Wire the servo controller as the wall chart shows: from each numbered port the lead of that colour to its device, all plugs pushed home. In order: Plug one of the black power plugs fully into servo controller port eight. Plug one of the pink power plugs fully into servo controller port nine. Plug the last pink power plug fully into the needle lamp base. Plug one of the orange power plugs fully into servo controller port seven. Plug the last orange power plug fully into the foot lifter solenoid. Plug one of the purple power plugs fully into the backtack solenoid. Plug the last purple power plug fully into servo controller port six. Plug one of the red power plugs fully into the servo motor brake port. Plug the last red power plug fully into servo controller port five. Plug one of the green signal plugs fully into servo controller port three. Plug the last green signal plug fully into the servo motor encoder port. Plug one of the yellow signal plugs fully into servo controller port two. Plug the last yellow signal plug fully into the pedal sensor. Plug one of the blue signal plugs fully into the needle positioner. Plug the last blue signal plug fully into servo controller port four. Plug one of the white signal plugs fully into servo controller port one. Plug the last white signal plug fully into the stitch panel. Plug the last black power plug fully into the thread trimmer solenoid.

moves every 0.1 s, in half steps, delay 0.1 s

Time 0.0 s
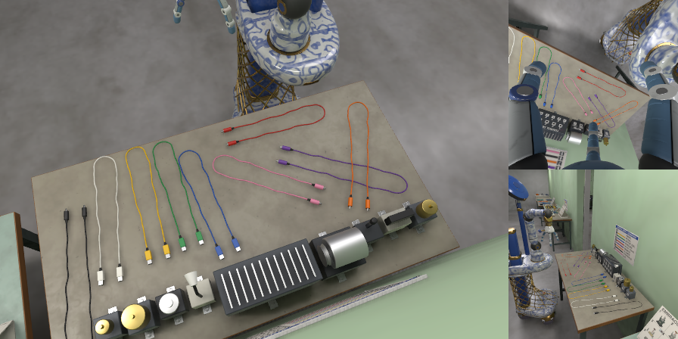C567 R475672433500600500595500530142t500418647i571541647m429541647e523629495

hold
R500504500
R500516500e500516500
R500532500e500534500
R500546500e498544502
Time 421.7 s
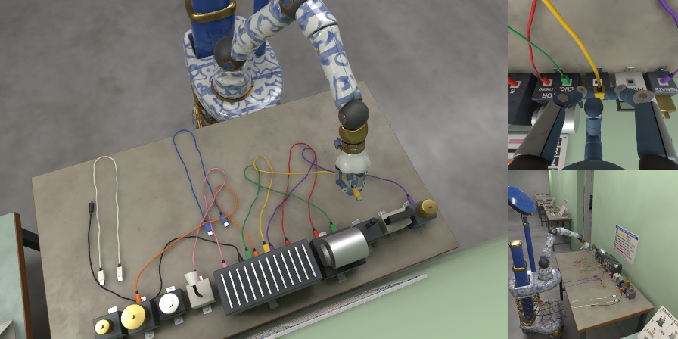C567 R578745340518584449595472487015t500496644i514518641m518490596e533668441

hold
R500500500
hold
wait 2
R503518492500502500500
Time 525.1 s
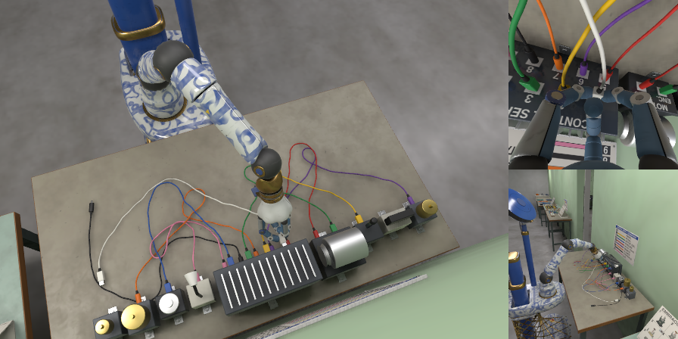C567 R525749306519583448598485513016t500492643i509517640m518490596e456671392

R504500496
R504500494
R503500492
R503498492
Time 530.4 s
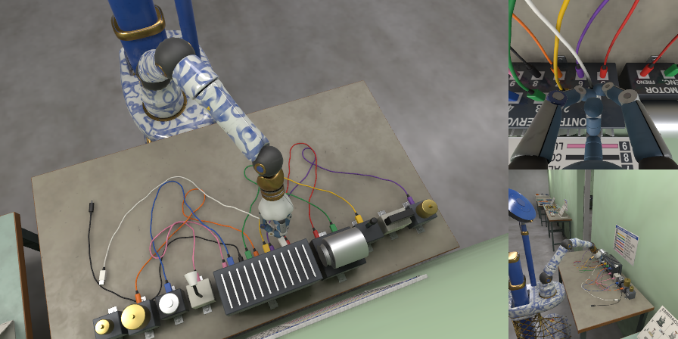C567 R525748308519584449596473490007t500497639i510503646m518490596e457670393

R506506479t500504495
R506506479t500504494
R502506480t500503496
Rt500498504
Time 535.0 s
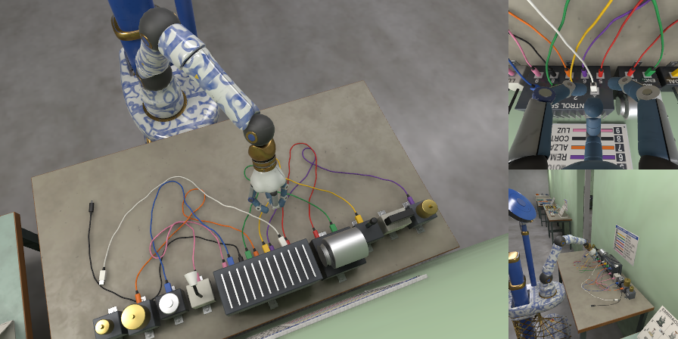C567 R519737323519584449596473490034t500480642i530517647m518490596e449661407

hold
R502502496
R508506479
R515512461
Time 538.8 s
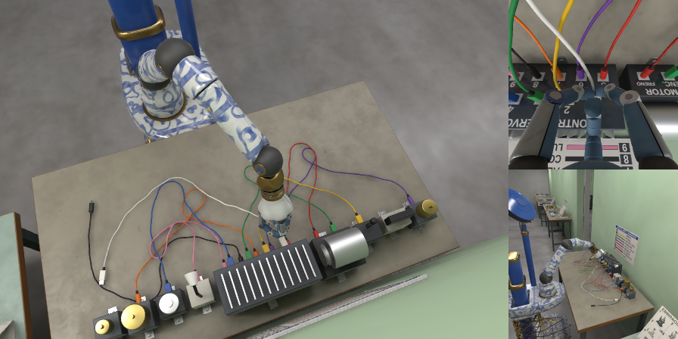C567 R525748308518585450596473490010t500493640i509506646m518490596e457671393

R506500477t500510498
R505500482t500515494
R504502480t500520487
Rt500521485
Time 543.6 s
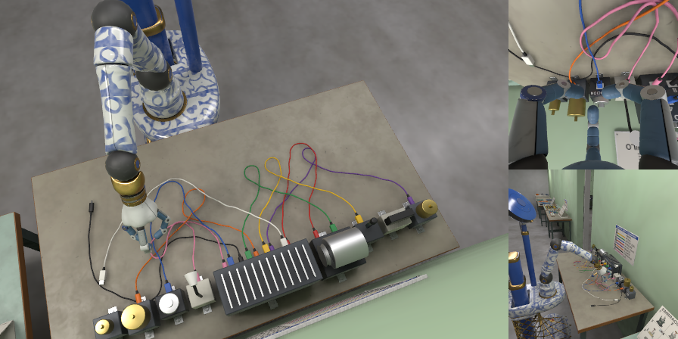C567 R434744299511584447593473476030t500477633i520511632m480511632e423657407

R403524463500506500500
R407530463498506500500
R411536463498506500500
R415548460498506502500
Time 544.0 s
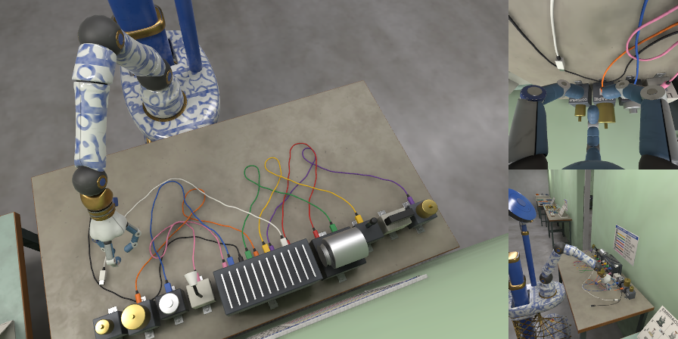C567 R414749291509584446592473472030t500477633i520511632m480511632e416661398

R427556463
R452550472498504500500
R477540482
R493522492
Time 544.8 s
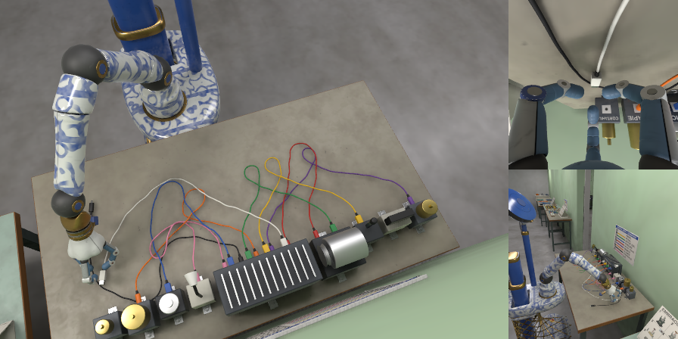C567 R398763283507583445591473469030t500477633i520511632m480511632e406670387

Rm511494503
Rm518490486
Rm519489483
Rm517490482
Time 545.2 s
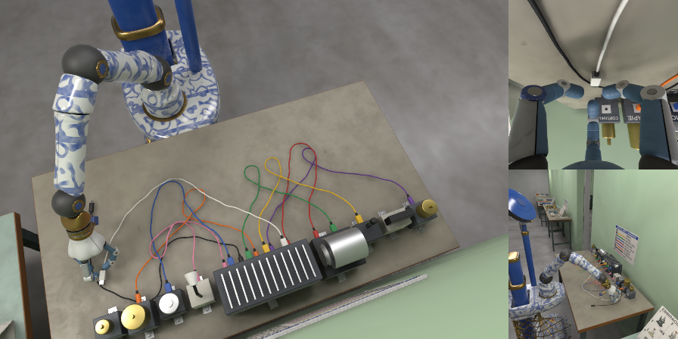C567 R398763283507583445591473469021t500477632i520511632m492505632e406670387

Rm513492480
Rm512493480
Rm510494482
hold
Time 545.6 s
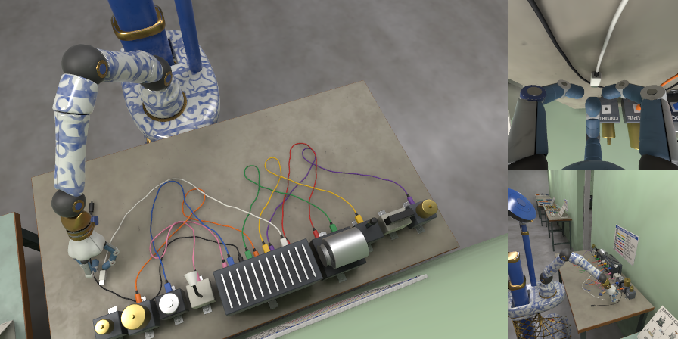C567 R398763283507583445591473469023t500477633i520511632m511493606e406670387

hold
hold
R502508494500502500500
R503514490500506500500
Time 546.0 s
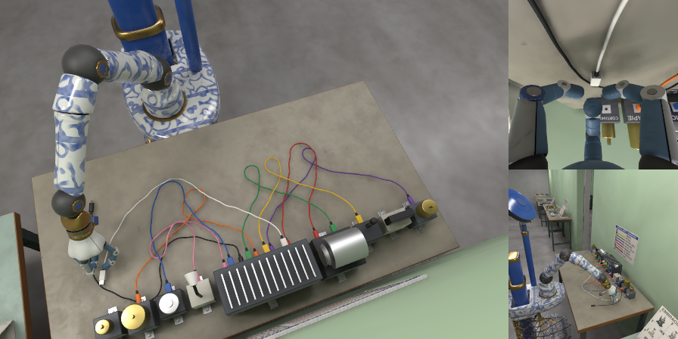C567 R398763283507583445591473469028t500477633i520511632m517490596e406670387

R503522488
R503524492500504500500
R502524496
R502520500
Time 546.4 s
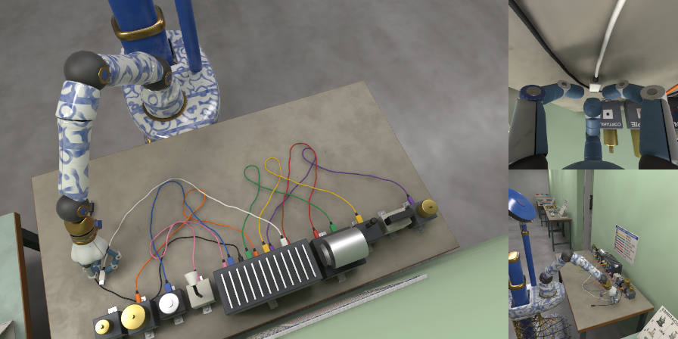C567 R398767281505584445590472466028t500477633i520511632m517490596e407672384

R500512502
hold
R500500500
hold
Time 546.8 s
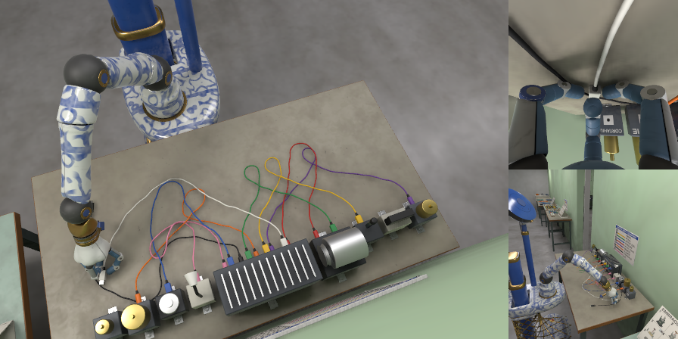C567 R399770281505584445590473466028t500477632i520511632m517490596e407673383

hold
Rt500500504i492495503
Rt500514509i489493503
Rt500515508i487492500
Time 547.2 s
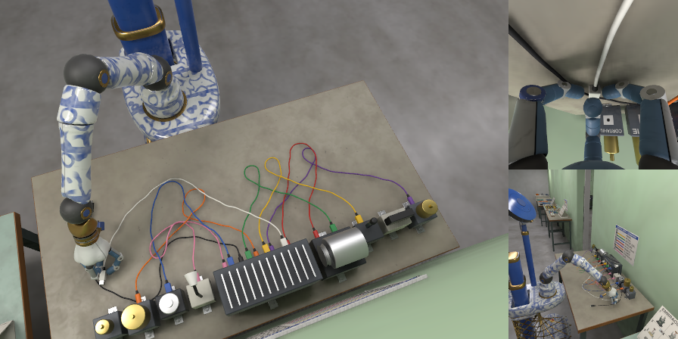C567 R399770281505584445590473466027t500477633i518511633m517490596e407673382

Rt500518503i485491494
Rt500522497i484488490
Rt500526491i484485489
Rt500531482
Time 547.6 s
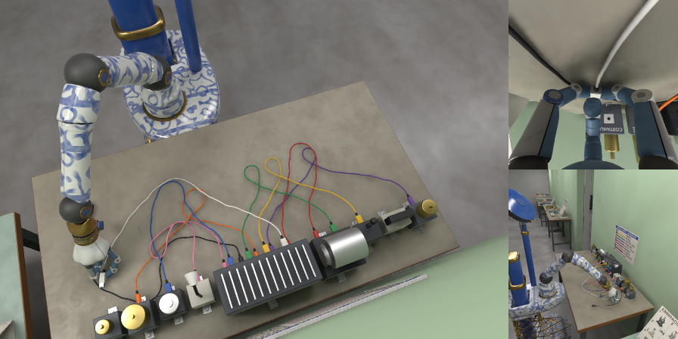C567 R398769281504583445590473466017t500489643i512513639m517490596e407672383

Rt500527481
Rt500518487
Rt500508493
hold
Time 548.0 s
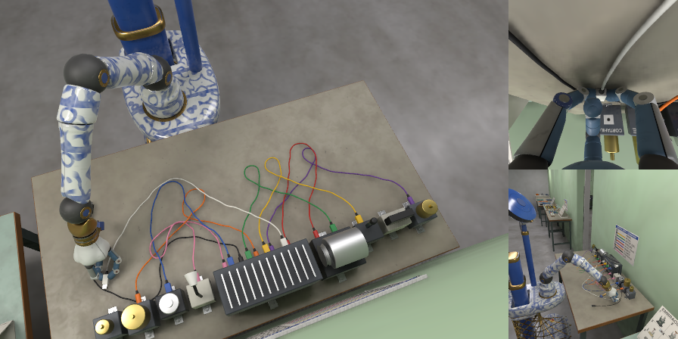C567 R398770281505584445590473466015t500499643i512521641m517490596e407673383

hold
R498492504
R497482508
R498470522
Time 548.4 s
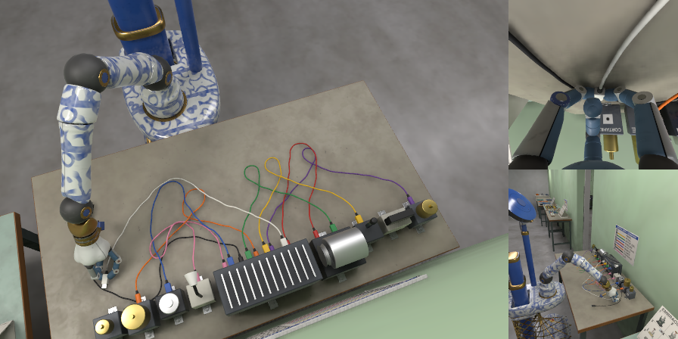C567 R399769281505584445590473466015t500495644i511518641m517490596e407672383

R499458534
R500440528
R505424518500498500500
R520416521502494500500
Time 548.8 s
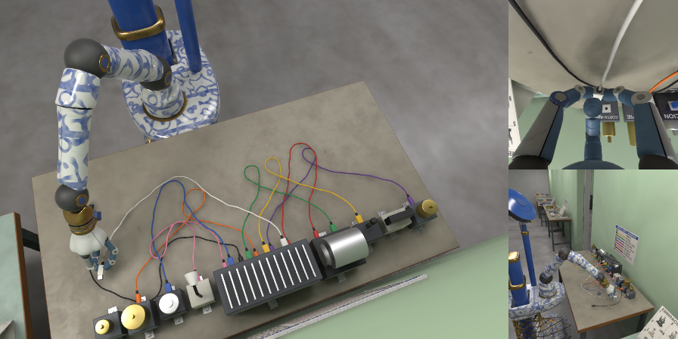C567 R398760286505583445590472466015t500494644i511517640m517490596e408667390

R537418533502490500500
R562442546500488500500
R582466550500486500500
R592480547500486500500
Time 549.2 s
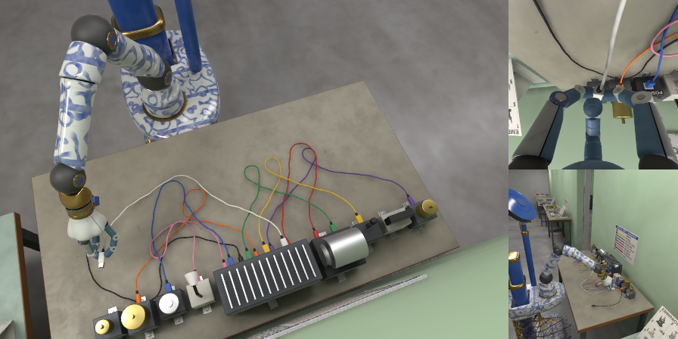C567 R406744293508583445592473471015t500494644i511517641m517490596e413660401

R597486543502488500500
R601490541502490500500
R601490539502492500500
R599490537500492498500
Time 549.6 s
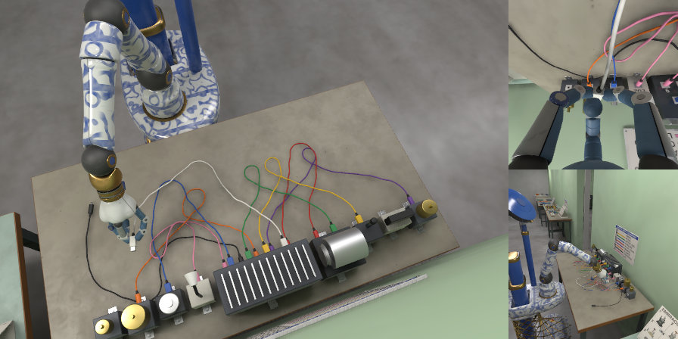C567 R427741303512583446594473479015t500494644i511517641m517490596e420655411

R601492535500492498500
R601494535502492500500
R603494536502494500500
R601494537500494498500
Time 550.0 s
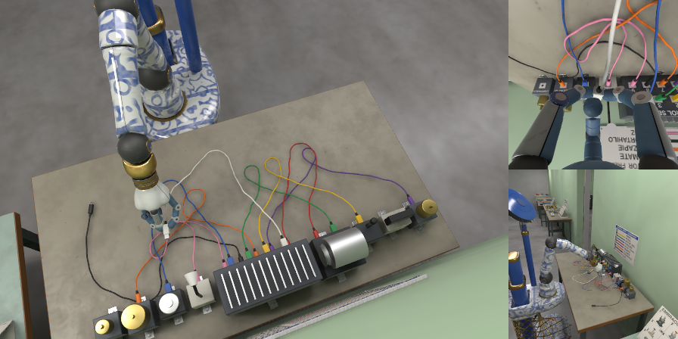C567 R448739311515583447595473484015t500494644i511517640m517490596e425654417

R601494537
R601496535500496500500
R603496536502496500500
R601498537502496498500
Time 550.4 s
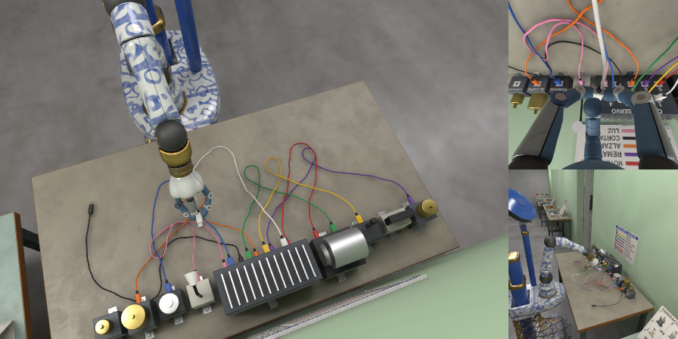C567 R470738318517583447595473487015t500494644i511517640m517490596e429653420

R601498537
R601500535500498500500
R603502532500496500500
R603504530
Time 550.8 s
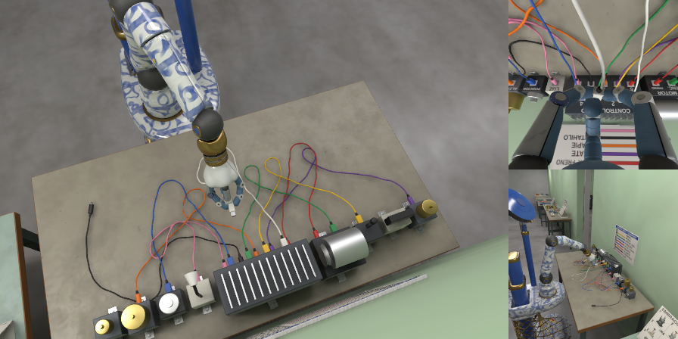C567 R491738326518584448596473489015t500494644i511517640m517490596e433654418

R604506526500498498500
R606510518
R605514506500498498500
R595524483498496498500
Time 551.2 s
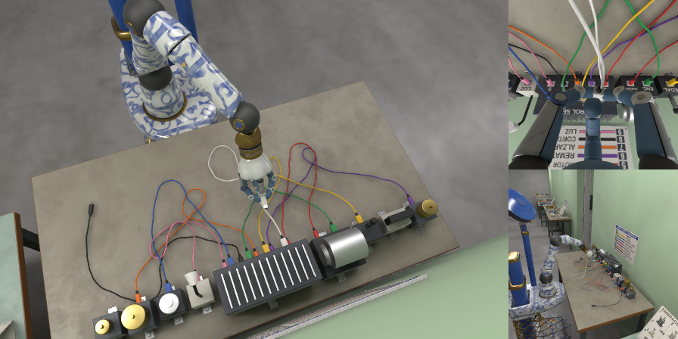C567 R511739332519584449596473490015t500494644i511517640m517490596e442657411

R581530462498496498500
R551526460
R520514470500498498500
R503504484
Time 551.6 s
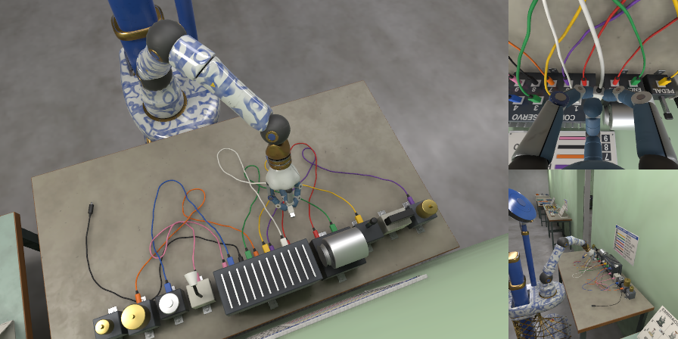C567 R531745326519584449596473492015t500494644i511517640m517490596e454665401

hold
hold
hold
hold
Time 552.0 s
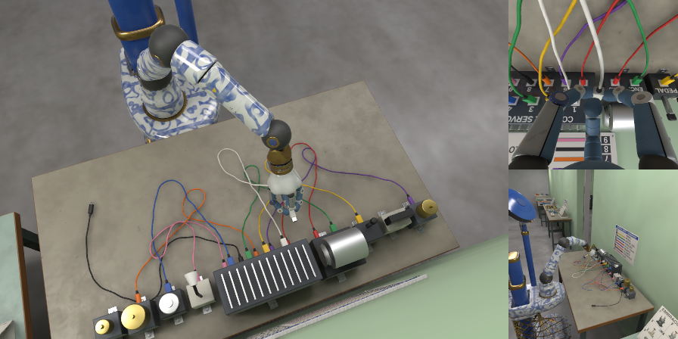C567 R531746324520583449596472493015t500494644i511517640m517490596e454666399

B500504500
B500511500
B501519500
B501526500
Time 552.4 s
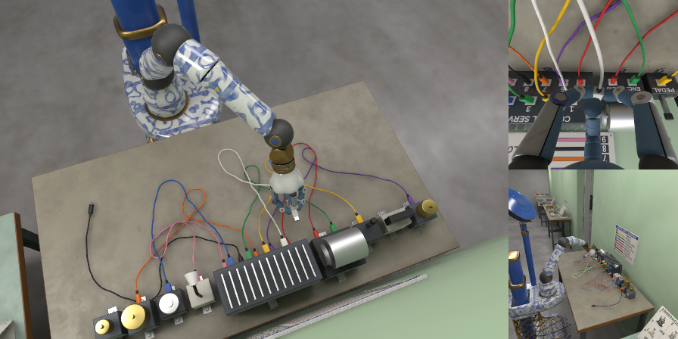C567 R534745325521583449596472493015t500494644i511517640m517490596e456666400

B501532500
B501538500
B501544500
R500500500500500502500 B501548500
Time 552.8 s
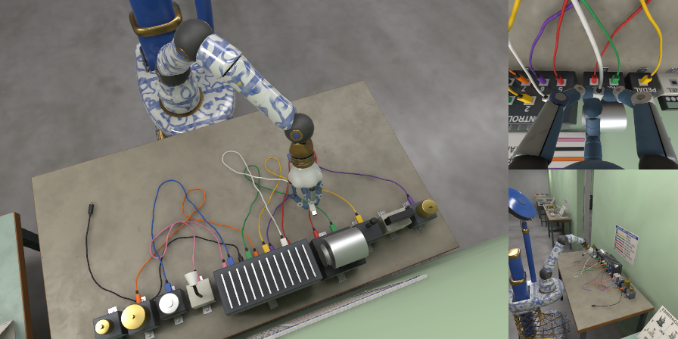C567 R546745329521583449596472493015t500494644i511517640m517490596e469666404

B501550500
B501552500
B501553500
B501552501
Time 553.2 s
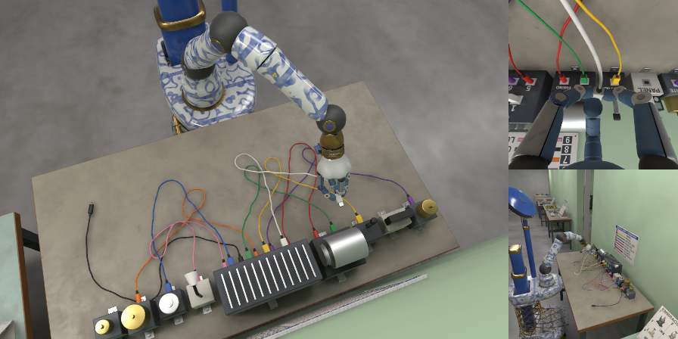C567 R568746337520584449596473493015t500494644i511517640m517490596e489666411

B501549501
B501546500
B501542500
B501537500
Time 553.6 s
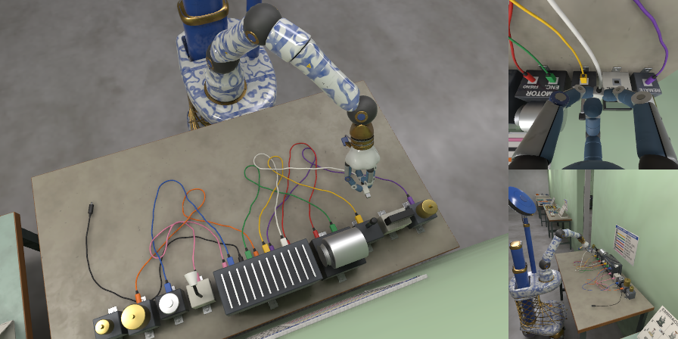C567 R588746343520584449596473493015t500494644i511517640m517490596e509666417

B501529500
B500522500
B500515500
hold
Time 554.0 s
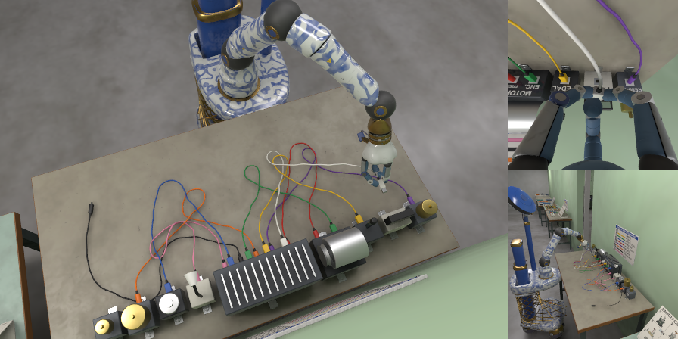C567 R599746347520584449596473493015t500494644i511517640m517490596e521666422

hold
hold
hold
hold
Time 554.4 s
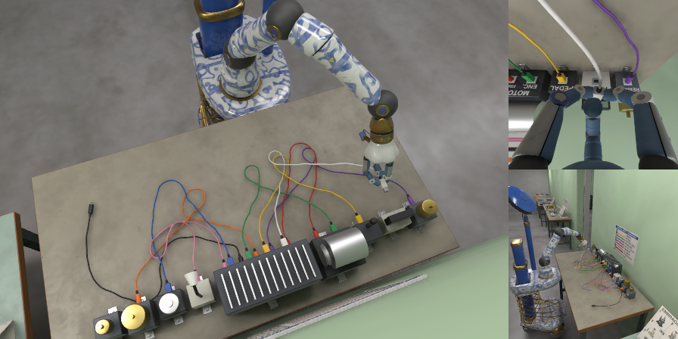C567 R600745347520584449596473493015t500494644i511517640m517490596e523666422

hold
hold
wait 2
R505520492496498506500
R511542483493496513500
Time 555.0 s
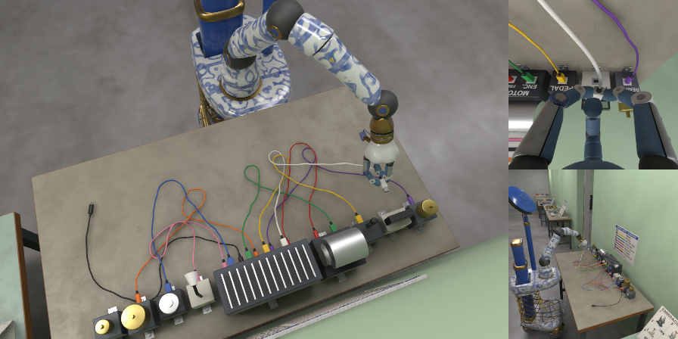C567 R600746347520584449596473493015t500494644i511517640m517490596e523666422

R514560477493494515500
R512562477495496512500
R514552473494498506500
R514538471496498504500
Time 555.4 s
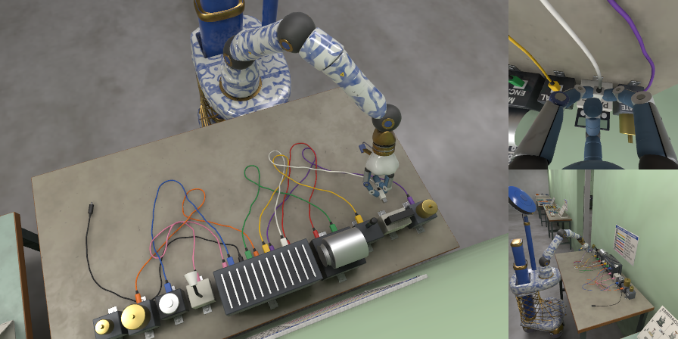C567 R602758342513583446598482497015t500494645i511517640m517490596e530672418

R510522473
R506510477
R505502486
R503500492
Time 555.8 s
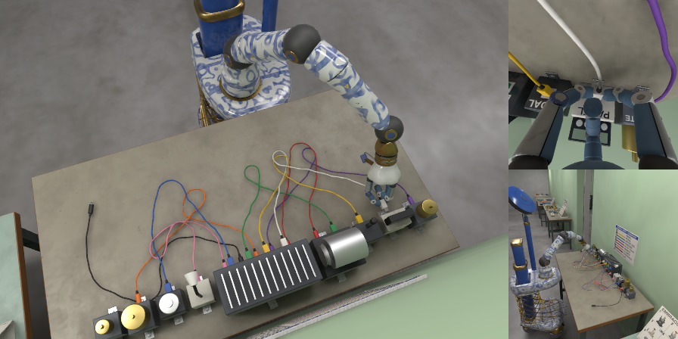C567 R604762337513583445599484498015t500494645i511517640m517490596e534677413

hold
R500498498
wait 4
R498498498
R500498494
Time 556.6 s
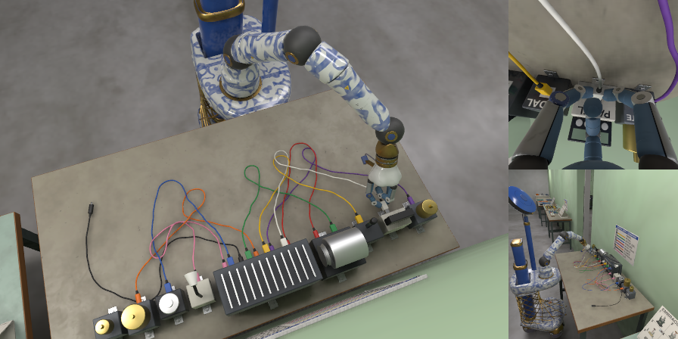C567 R605762336513582445599484498015t500494645i511517640m517490596e535678413

R503498490
R503500490
R503498492
R503498488
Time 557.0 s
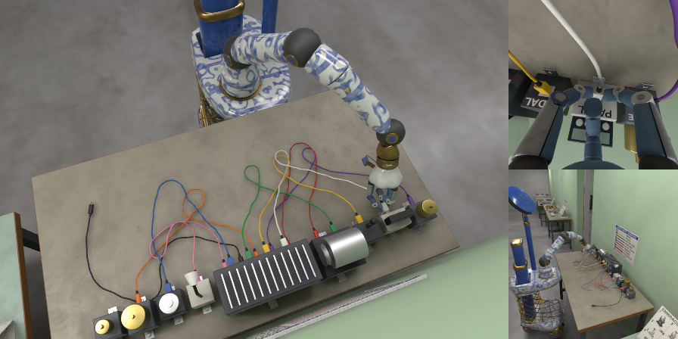C567 R605762335513583445599484498016t500494645i511517640m517490596e535679412

R505500484
hold
hold
hold
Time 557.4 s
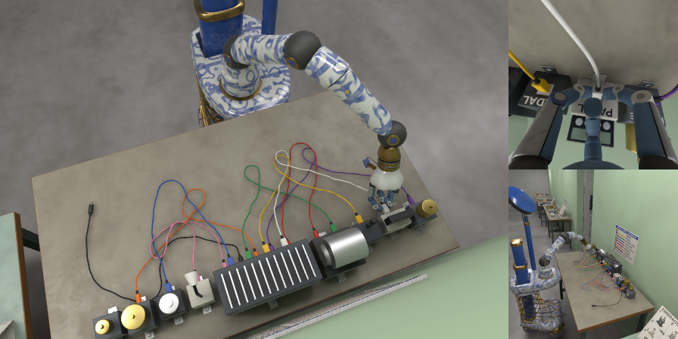C567 R606762333513583445599484498016t500492645i512516641m517490596e535680411

Rt500493500i498495497
Rt500481501i519506502
Rt500481500i524505504
R500500498t500481499i527507505
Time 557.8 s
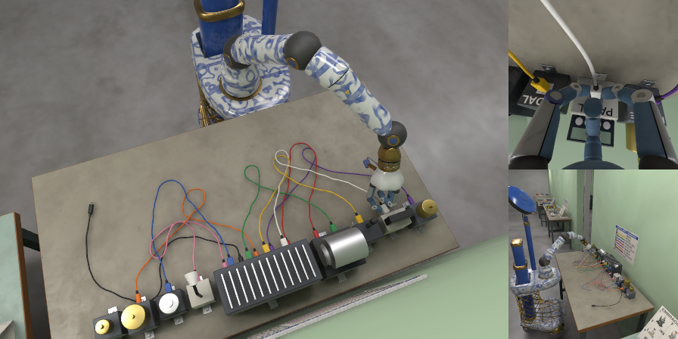C567 R606762333513583445599484498018t500488645i513514640m517490596e535681411

Rt500502497i506500504
Rt500510497i493497502
Rt500512498i488495501
Rt500507498
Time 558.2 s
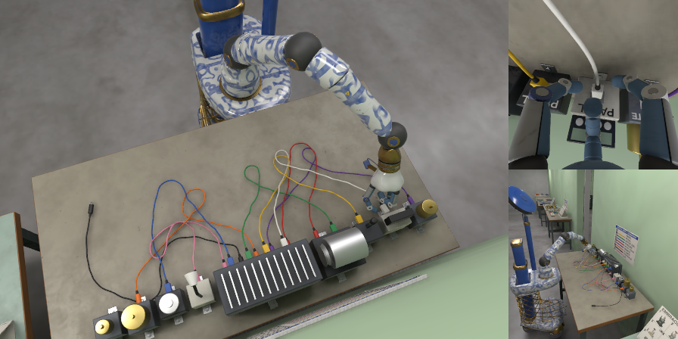C567 R606762332513582445599484498039t500476643i533518646m517490596e535681410

hold
Ri498499500
hold
hold
R497500508503504492500
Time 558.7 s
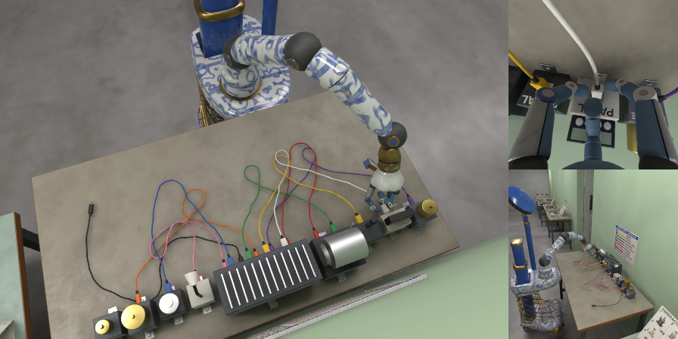C567 R606762332513582445599484498028t500484641i525514646m517490596e535681410

R493500517509508485500t500500501
R491498519509508485500
R493500517507506487500
R497500510505504492500t500499500
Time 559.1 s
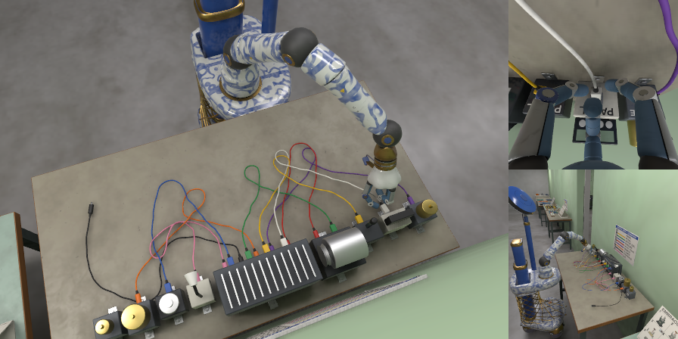C567 R605762335518584448597475493028t500483642i525514646m517490596e533678411

R498500504
hold
hold
Rt500511500i492495500
Rt500513500i483490498
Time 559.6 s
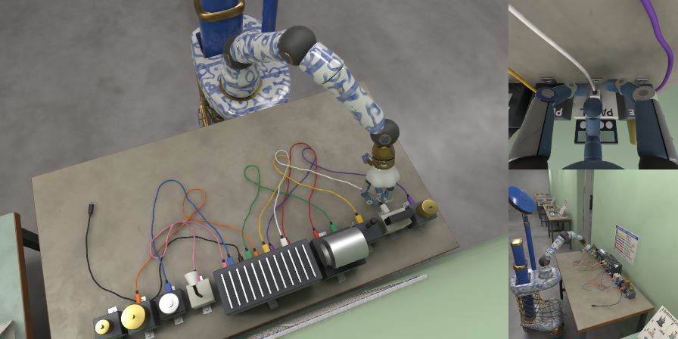C567 R605762336519584449596473491028t500483642i525514646m517490596e531677412

Ri483490496
Ri482490494
Rt500508494i481489491
Rt500510492i481489490
